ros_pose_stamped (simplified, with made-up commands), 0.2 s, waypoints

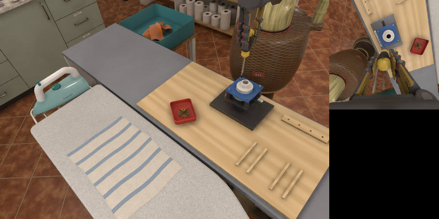R 476 -46 287, 1 0 -100, 76 -65 0, 31. Camera 1192 33 747, -56 -35 -75, -41 90 -12
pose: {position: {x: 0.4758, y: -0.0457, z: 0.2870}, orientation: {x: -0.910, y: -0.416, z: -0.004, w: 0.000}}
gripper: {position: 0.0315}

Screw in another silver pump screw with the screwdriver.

pose: {position: {x: 0.4777, y: -0.0458, z: 0.2905}, orientation: {x: -0.909, y: -0.417, z: -0.002, w: 0.002}}
gripper: {position: 0.0217}
